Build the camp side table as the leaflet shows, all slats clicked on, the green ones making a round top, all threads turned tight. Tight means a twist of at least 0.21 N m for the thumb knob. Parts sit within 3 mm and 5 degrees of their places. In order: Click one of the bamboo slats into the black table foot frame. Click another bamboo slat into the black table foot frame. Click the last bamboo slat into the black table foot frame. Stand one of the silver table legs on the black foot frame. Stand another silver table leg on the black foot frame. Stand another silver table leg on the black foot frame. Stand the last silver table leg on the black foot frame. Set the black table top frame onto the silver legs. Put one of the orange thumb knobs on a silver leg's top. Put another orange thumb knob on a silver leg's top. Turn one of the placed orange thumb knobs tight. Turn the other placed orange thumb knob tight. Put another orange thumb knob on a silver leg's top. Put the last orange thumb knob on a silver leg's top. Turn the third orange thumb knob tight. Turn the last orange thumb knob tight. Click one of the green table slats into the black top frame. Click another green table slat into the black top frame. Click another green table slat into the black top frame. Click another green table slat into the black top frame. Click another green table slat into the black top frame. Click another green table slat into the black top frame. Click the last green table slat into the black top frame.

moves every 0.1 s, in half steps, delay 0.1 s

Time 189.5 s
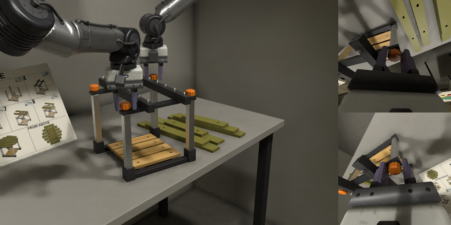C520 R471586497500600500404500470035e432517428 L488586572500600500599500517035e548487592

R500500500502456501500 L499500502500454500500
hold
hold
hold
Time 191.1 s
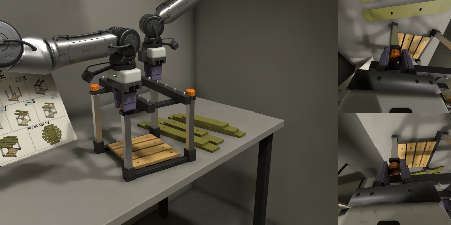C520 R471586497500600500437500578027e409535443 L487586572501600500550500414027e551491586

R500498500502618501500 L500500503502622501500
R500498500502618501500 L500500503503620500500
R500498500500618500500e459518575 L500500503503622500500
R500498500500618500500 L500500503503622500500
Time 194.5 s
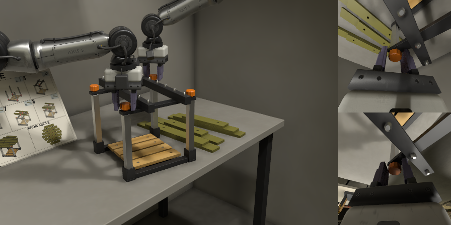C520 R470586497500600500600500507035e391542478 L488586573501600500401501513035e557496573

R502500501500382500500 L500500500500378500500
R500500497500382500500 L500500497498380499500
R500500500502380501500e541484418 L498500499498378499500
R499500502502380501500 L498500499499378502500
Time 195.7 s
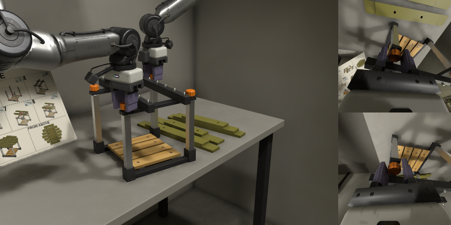C520 R470586497500600500414500552035e419528435 L487586573500600500577500436035e550490588

R500500500501382498500e565444468 L500500500500378500500e489492517
R500500500500380500500 L500500500498378499500
R501500498500382500483e550458486 L503500500498380499484
R500500500500412500500e521482494 L502500501500408500500
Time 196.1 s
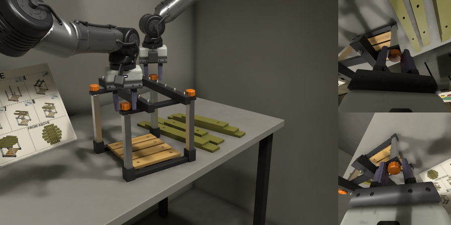C520 R471586497500600500404500470035e432517429 L488586572501600500599499517035e547488592

R496500502502456501500 L500500500500454500500
hold
hold
hold
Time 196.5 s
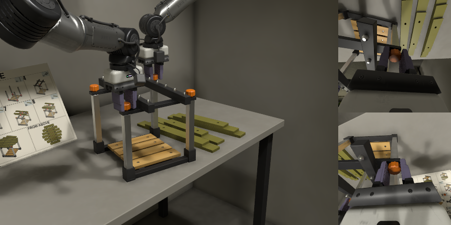C520 R470586497500600501424500435027e435515428 L488586572501600500583499556027e546487594

hold
R502500501500530500500 L500500500500530500500
R502500501500576500500 L500500500500576500500
R502500501500608500500 L498500499500610500500
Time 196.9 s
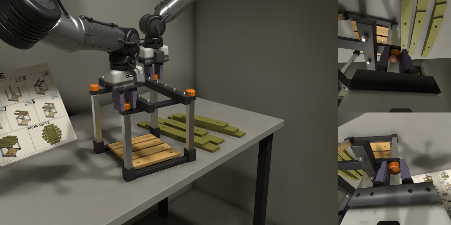C520 R470586497500600501420500440026e434516428 L488586572501600500587499550026e546487594

R503500500500618500500 L497500500502622501500
R501500498500618500500 L499500502502622501500
R501500498500618500500 L499500502502622501500e516512474
R500500500499618502500 L499500502502622501500
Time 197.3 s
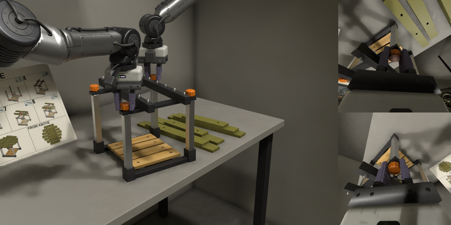C520 R471586497500600501401500515026e421526433 L487586572500600500596499471026e549489590

R500500500499618502500 L499500502502622501500
R500500500500618500500 L499500502500620500500
R500500500500620500500e448534558 L499500502501622498500
R500500500500620500500 L499500502503622500500
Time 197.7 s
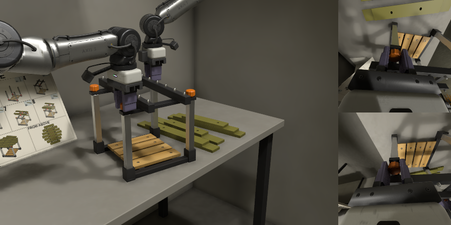C520 R471586497500600500445500584026e409535443 L487586572500600499541499409026e551491585

R500500500502618501500 L500500503503622500500
R499500502502618501500 L500500503503622500500e513512472
R499500502500618500500 L500500503503622500500
R499500502500618500500e464514579 L502500501503622500500
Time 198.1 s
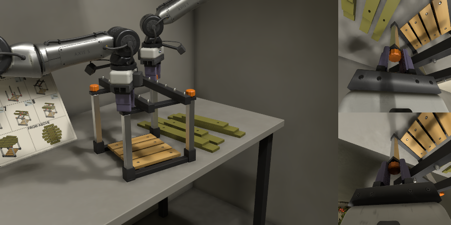C520 R471586497500600500526500597026e399540457 L487586573500600499458500409026e554493581

R499500502502618501500 L502500501503622500500
R499500502502620501500 L502500501503622500500
R499500502502620501500e476500589 L502500501501622498500
R500500503500618500500 L502500501501622498500
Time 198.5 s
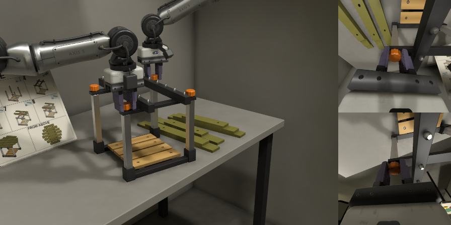C520 R470586496500600500590500545026e392542475 L487586573500600500404500473026e556495576

R500500503500618500500 L502500501501622498500e511516465
R500500503500618500500 L503500500501622498500
R500500503500618500500e499478590 L503500500501622498500
R500500503502618501500 L503500500501620498500
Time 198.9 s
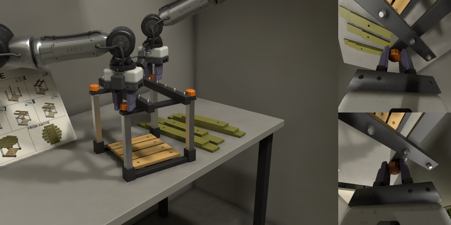C520 R470586497500600500593500463026e388540494 L488586573500600500417500556026e558498569

R500500503502618501500e507478568 L503500500501622498500
R500500503500590500500e507486536 L503500500500592500500
R502500501500544500500 L500500500500546500500
L500500500
